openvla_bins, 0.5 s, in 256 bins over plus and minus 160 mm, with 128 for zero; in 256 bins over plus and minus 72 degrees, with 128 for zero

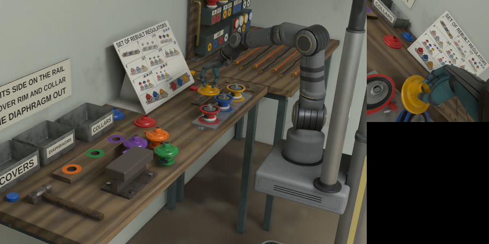R 101 -145 2030, -4 90 42, -87 -24 43, 18, tips 13 24 104, 20 56 105, 4 55 105. Base. Camera 850, 4 -90 -42

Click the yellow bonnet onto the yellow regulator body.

184 102 191 127 136 132 11 128 128 128 128 128 128 128 128 128 128 128 128
